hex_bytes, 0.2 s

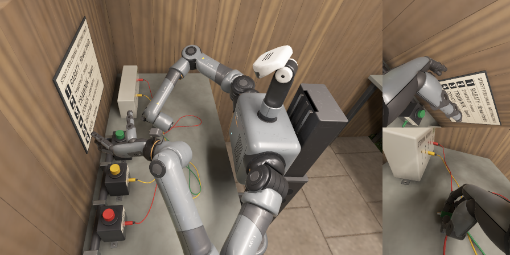R -142 915 805, -38 93 0, 20 8 98, 1, tips 16 32 108, 25 55 110, 6 44 64, -13 42 56. L -200 516 469, -53 -8 84, 79 -39 47, 96, tips 17 13 122, 29 -106 123, 6 -107 125, -18 -107 121. Base. Camera 931, 5 73 68, 100 -6 0

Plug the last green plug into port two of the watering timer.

88280873D82D96587AFFF800800800800800800800800800800800800800800800800800800000800800800800800800800800800800800800800800800
